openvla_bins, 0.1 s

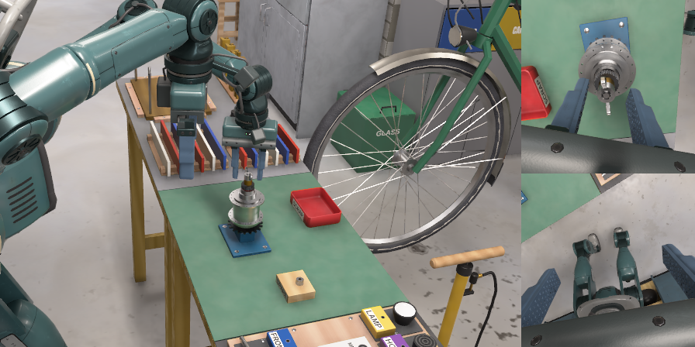R -109 -35 984, -7 85 52, 5 52 -85, 110. L -28 -2 1395, -6 85 52, -100 -7 1, 41. Base. Camera 904, 7 -85 -52

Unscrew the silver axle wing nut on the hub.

128 128 128 128 128 128 255 128 128 128 128 128 128 19 128 128 128
